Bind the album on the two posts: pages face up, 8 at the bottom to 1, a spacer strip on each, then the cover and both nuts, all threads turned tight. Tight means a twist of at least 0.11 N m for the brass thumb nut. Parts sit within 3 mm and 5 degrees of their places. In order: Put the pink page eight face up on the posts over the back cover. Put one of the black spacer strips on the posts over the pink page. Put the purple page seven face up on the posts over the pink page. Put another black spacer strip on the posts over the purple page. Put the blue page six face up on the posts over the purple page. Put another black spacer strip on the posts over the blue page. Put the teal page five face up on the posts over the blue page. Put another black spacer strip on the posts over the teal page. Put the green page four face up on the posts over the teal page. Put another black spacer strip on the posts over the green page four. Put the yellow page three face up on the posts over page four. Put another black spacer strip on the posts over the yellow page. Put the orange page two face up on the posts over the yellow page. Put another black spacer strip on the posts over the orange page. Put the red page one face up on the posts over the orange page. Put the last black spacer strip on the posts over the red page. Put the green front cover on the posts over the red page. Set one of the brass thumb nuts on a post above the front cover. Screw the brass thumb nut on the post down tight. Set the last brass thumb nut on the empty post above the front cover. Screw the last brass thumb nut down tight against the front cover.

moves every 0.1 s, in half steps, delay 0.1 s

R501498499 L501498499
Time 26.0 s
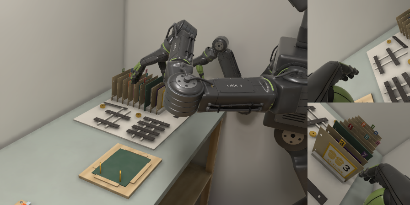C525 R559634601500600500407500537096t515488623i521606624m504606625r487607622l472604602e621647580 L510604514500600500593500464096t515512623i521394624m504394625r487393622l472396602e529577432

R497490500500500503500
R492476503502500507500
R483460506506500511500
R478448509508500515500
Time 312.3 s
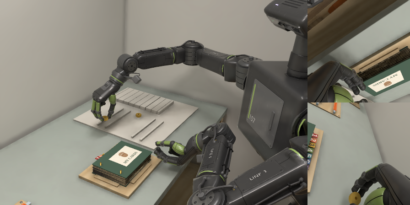C525 R468643517500600500420500440018t515528625i524561625m506561626r490542556l478542551e550591572 L519645474410500543495401490014t515468624i524439625m506439625r490460566l478460559e545626383

R523486379499462501500e451498465
R521486378500462500500
R521488378500462500500
R516492378499464501500
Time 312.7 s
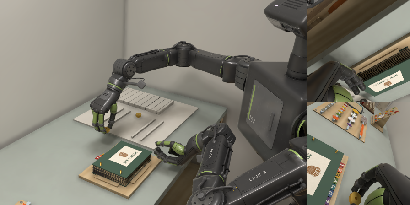C525 R472641491500600499441500419018t515528624i524561625m506561625r490542557l478542552e539591563 L520645474410500543495401490014t515468624i524439625m506439625r490460566l478460559e545627383

R500504383497474500500
R485512393499484499500
R476516417500492500500
R477516443t501509498i499496499e467508447
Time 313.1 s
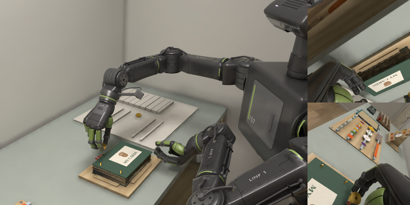C525 R469643468501600499453499411018t515528624i524561625m506561625r490542557l478542552e527594548 L519645474410500543495401490014t515468624i524439625m506439625r490460566l478460559e545627383

R488510469i499495499m500496499e483502471
Rr500501499l500500499e494500489
Rt501507499i499496499m500497500
Rm500497499l501500500
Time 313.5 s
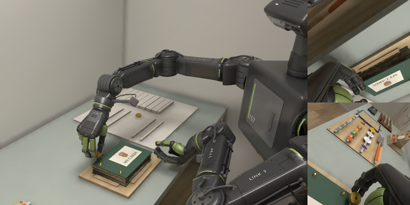C525 R467645464500600499453499412018t515528624i524561626m507561626r490543556l478542551e525594544 L520645474410500543495401490014t515468624i524439625m506439625r490460566l478460559e545626383

Rr500500501
hold
R500498500
hold
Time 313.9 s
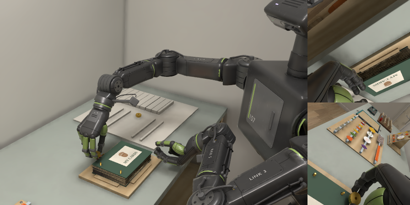C525 R467645464500600499453499412018t515528625i524561626m507561626r490543557l479542552e525594544 L519645474410500543495401490014t515468624i524439625m506439625r490460566l478460559e545626383

hold
hold
R512500490499500499500
R520504478498498496500
R520506478
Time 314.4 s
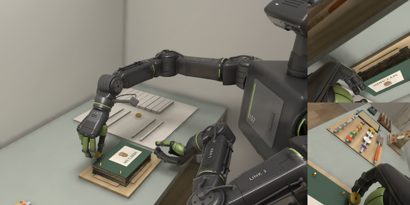C525 R468646463501600498453499412018t515528625i524561626m507561626r490543557l479542552e525595544 L519645474410500543495401490014t515468624i524439625m506439625r490460566l478460559e545626383

R516504482500500497500
R511504491
R507508496
R504508498
